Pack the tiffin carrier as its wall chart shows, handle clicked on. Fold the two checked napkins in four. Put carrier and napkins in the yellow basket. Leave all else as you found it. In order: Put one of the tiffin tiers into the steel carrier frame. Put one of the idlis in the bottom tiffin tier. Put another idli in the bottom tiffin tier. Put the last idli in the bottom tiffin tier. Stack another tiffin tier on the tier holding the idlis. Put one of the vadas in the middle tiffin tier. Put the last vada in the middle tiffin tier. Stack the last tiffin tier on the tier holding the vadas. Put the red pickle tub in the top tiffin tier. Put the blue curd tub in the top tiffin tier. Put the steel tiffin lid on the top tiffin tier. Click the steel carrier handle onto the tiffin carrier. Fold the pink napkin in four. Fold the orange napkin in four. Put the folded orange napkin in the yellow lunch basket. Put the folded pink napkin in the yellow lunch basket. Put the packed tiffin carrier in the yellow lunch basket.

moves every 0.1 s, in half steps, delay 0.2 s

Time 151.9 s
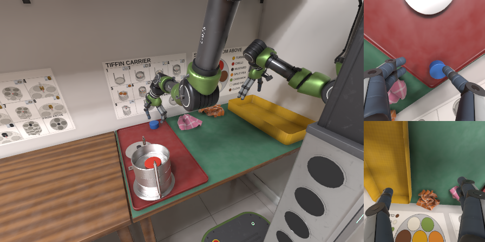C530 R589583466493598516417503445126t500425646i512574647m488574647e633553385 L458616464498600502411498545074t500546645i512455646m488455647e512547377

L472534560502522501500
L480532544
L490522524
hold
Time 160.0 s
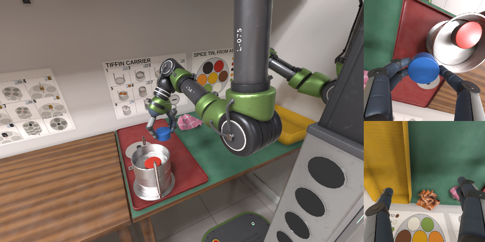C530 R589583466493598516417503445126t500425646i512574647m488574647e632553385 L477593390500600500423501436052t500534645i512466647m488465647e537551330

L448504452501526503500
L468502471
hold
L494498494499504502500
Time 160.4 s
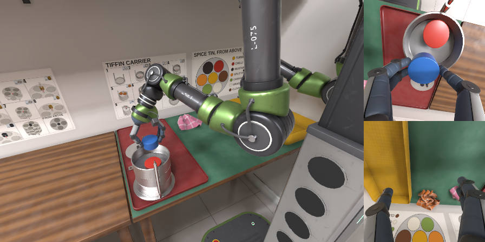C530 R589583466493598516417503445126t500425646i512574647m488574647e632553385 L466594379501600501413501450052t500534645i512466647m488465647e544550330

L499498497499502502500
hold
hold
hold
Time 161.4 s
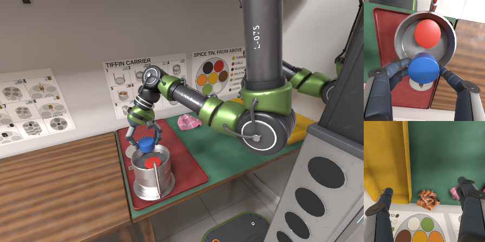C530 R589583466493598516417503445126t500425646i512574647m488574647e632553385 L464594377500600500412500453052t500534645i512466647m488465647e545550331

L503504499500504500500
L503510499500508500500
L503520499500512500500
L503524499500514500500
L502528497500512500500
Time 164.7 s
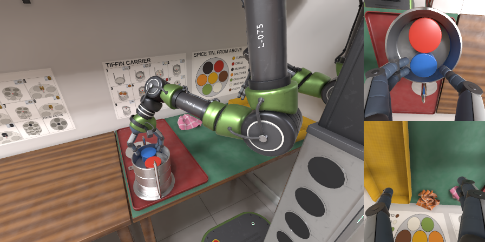C530 R589583466493598516417503445126t500425646i512574647m488574647e632553385 L465600377500600500408500461060t500539645i512462647m488462647e547549329

L506474501500492500500
L503486499
L501494498
hold
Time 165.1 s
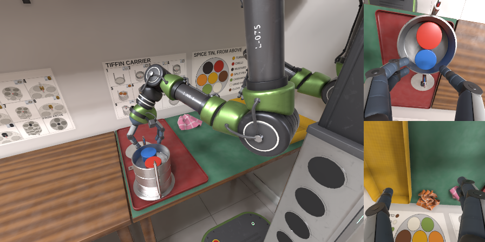C530 R589583466493598516417503445126t500425646i512574647m488574647e632553385 L466593377500600500411500454060t500539645i512462647m488462647e546549329

hold
L495484511t500496500i500504500m500504500
L489470526t500495500i500505500m500505500
L473464552500504500500t500495500i500505500m500505500
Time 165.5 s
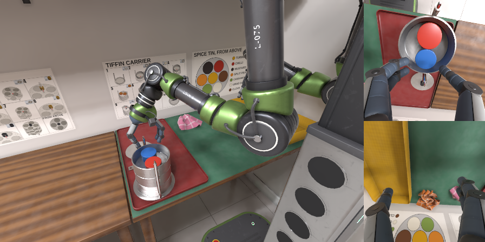C530 R589583466493598516417503445126t500425646i512574647m488574647e632553385 L466592377500600500412500453060t500539645i512462647m488462647e546550330

L461470572500510500500t500495500i500505500m500505500
L451486585500514500500t500497500i500502500m500503500
L446500591500516500500t500494499i500505499m500505499
L447518590500516500500t500498500i500502500m500502500
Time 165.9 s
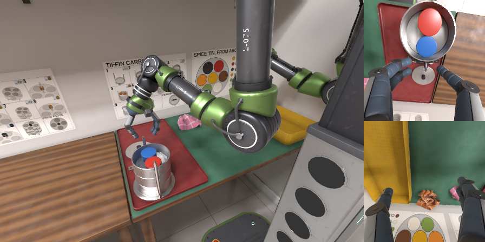C530 R589583466493598516417503445126t500425646i512574647m488574647e632553385 L461587386500600500410500456049t500533645i512467647m488467647e539551335

L450532586500516500500t500500501m500501500
L454548580502514501500
L457560574502514501500t500501500
L461568572502514501500
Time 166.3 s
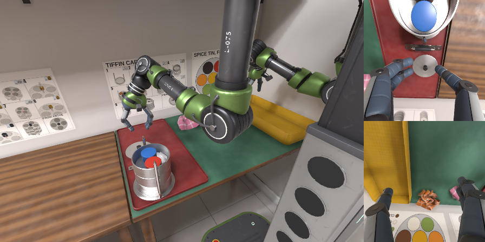C530 R589583466493598516417503445126t500425646i512574647m488574647e632553385 L452590401500600499407500464044t500531646i512469647m488470647e527553345

L462572570502514501500
L465576565502514501500
L467582557502512501500
L477590542
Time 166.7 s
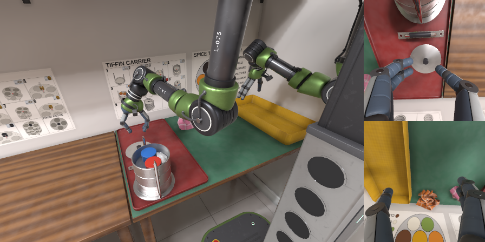C530 R589583466493598516417503445126t500425646i512574647m488574647e632553385 L445602413500600499404500472045t500531645i512469647m488470647e520553353

L485594528
L493582515
L498562508
L501536503
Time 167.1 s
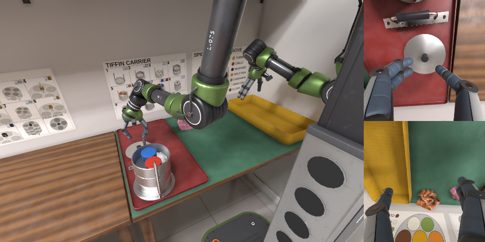C530 R589583466493598516417503445126t500425646i512574647m488574647e633553385 L441617420500600499403500476045t500531645i512469647m488470647e515551360

hold
hold
L501500498
hold
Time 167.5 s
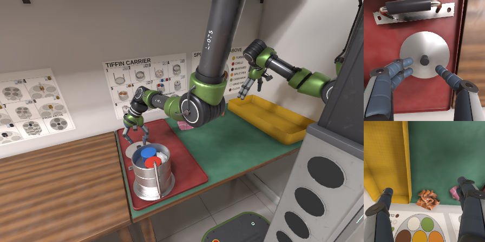C530 R589583466493598516417503445126t500425646i512574647m488574647e633553385 L441623421500600500403500476045t500531645i512469647m488470647e513551361

hold
L501506498
L501516498
L500526500
L500534500
L500538500501500498500
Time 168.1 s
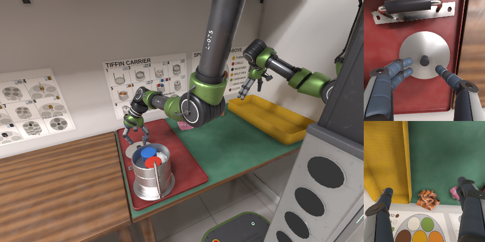C530 R589583466493598516417503445126t500425646i512574647m488574647e633553385 L441625421500600500403500476045t500531645i512469647m488470647e513551361

L501538498
L501532498
L501524498
hold
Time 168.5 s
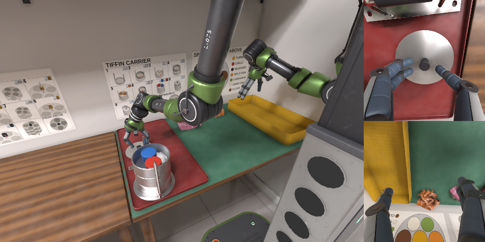C530 R589583466493598516417503445126t500425646i512574647m488574647e633553385 L441631422501600500403500476045t500531645i512469647m488470647e512551363

hold
L501500498
hold
hold
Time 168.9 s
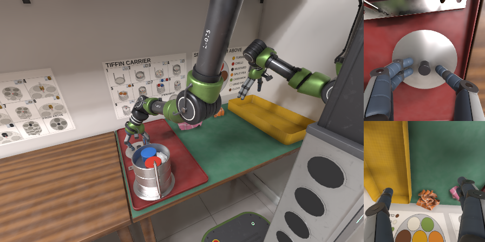C530 R589583466493598516417503445126t500425646i512574647m488574647e633553385 L440634421501600500403501476045t500531645i512469647m488470647e511550364

Lt500495500i500505500m500505500
hold
Lt500495500i500505500m500505500
Lt500495500i500505500m500505500
Lt500495500i500505500m500505500
Lt500495500i500505500m500505500
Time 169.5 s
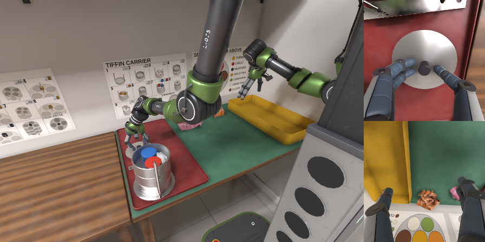C530 R589583466493598516417503445126t500425646i512574647m488574647e633553385 L440634421501600500403501476036t500527645i512474647m488474647e511550364

Lt500495500i500505500m500505500
Lt500495500i500505500m500505500
Lt500495500i500505500m500505500
Lt500495500i500505500m500505500
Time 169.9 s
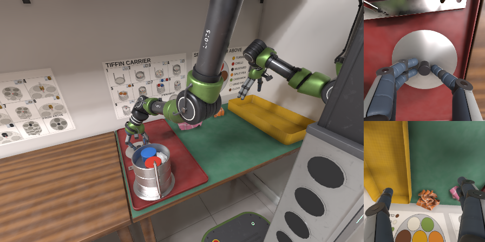C530 R589583466493598516417503445126t500425646i512574647m488574647e633553385 L440634421501600500403501476025t500521645i512479647m488480647e511550364

Lt500495500i500505500m500505500
Lt500499500i500501500m500501500
Lt500494498i500505498m500505498
Lt500488495i500510496m500510496
Lt500484492i500513494m500513494
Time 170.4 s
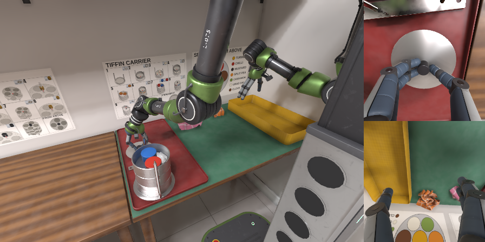C530 R589583466493598516417503445126t500425646i512574647m488574647e633553385 L440634421501600500403501476016t500517646i512484647m488484647e511550364

Li500512495
Lt500484493i500513495m500513495
Lt500485494
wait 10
L501476498
L502452497
L506422494
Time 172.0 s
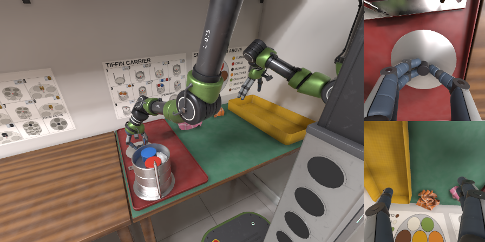C530 R589583466493598516417503445126t500425646i512574647m488574647e633553385 L440634421501600500403501476014t500516645i512485646m488485646e511550364

L509402489500496500500
L513390482500494500500
L514386481500490500500
L516386477499488502500
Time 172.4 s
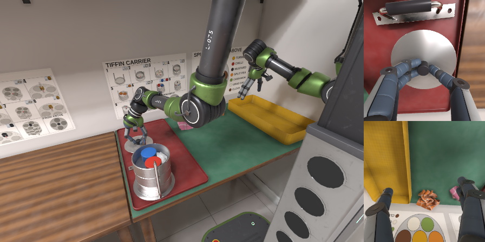C530 R589583466493598516417503445126t500425646i512574647m488574647e633553385 L441621421500600500403500475014t500516645i512485646m488485646e514551361

L516386477499488502500
L517386475498488499500
L519388472498488499500
L526402457500484500500
